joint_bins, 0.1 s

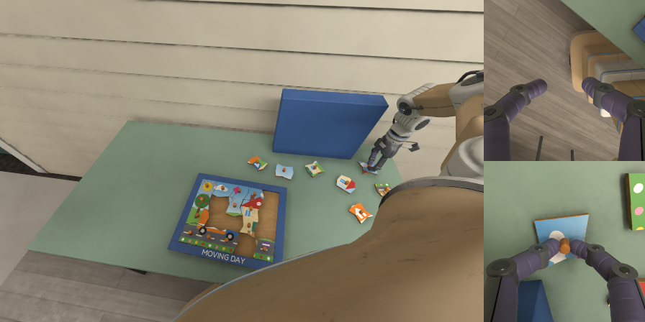R joints 75 78 -126 50 -45 27 -57, 205 -716 27, 0 0 -100, -66 75 0, 8, tips 0 -12 146, 0 12 147. L joints 143 41 -122 124 -73 34 -106, 319 287 327, 0 -1 -100, -4 -100 1, 35, tips 0 26 146, 0 -26 146. Torso joints 504. Base. Head -31 52. Camera 84 -42 627, 53 -32 -78, -52 -85 0

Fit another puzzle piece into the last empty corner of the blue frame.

131 129 128 129 125 127 126 0 128 128 128 128 128 128 128 128 128 128 128 128 128 72 128 128 128 128 128 128 128 128 128 128 128 128
